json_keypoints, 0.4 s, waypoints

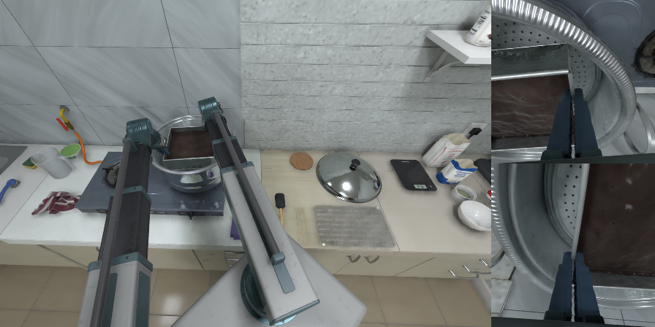R 674 -469 291, 33 -25 -91, 62 78 1, 3. L 723 -235 290, 31 -26 -92, 62 78 -2, 3. Camera 20 -55 967, 47 -44 -76, -69 -73 0
{"right": {"points": [633.7, -439.1, 400.1, 666.6, -477.6, 290.8, 680.7, -459.9, 291.1]}, "left": {"points": [686.7, -203.6, 399.7, 730.5, -226.1, 289.6, 716.4, -243.9, 290.0]}}

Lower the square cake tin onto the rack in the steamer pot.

{"right": {"points": [633.1, -437.9, 356.8, 668.1, -475.8, 248.0, 680.5, -460.2, 248.4]}, "left": {"points": [685.8, -204.1, 356.3, 729.8, -228.5, 246.9, 717.4, -244.1, 247.1]}}
